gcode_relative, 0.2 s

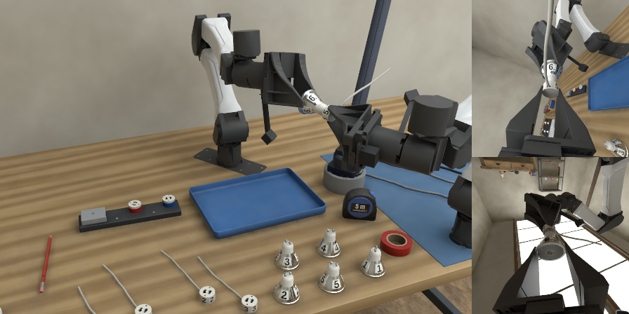R 203 -20 282, 24 95 19, -93 28 -22, 49. L 221 43 279, 0 -100 2, -21 -2 -98, 27. Camera 1015 349 643, -73 -48 -48, -55 83 0

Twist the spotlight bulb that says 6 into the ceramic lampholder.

T1 G91 G1 X1.4 Y2.9 Z-0.8 A0.1 B-0.3 C0.3 S44.0
T2 G91 G1 X0.0 Y0.0 Z0.0 A0.0 B0.0 C0.0 S16.7
